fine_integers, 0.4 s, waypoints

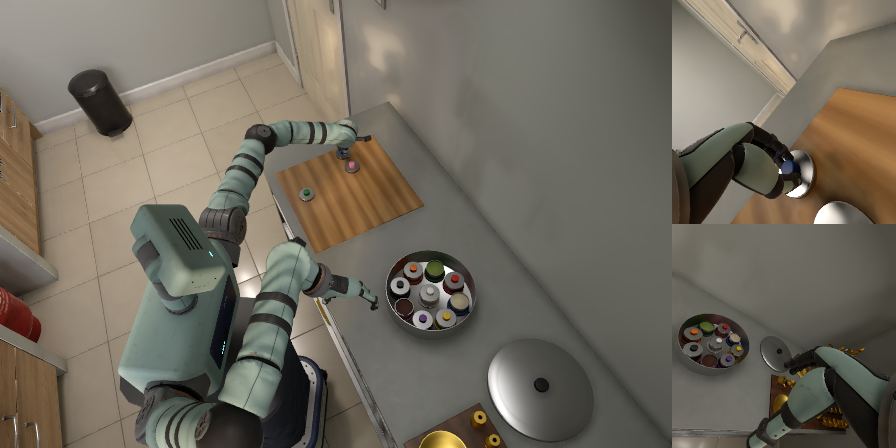R 404 21 367, 0 0 -100, 100 0 0, 81, tips 13 -10 103, 18 89 104, 3 90 105. L 310 769 28, 0 0 -100, 39 -92 0, 14, tips 12 -26 104, 18 -53 105, 4 -53 105. Base. Camera 489 -365 1232, -12 55 -82, 99 8 -9
40415,2137,36746,22183,22224,-75,8060,1259,-1033,10330,1784,8897,10429,338,8961,10529,30990,76921,2760,30775,6219,-1,1448,1244,-2592,10412,1759,-5311,10472,374,-5289,10488,0,0,0

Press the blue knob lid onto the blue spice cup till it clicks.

40494,2085,36712,22213,22229,-24,8060,1258,-1031,10331,1785,8896,10429,337,8960,10529,31433,76149,7672,30784,6155,0,0,1287,-3428,10200,1715,-4799,10309,358,-4991,10375,-3,19,-2
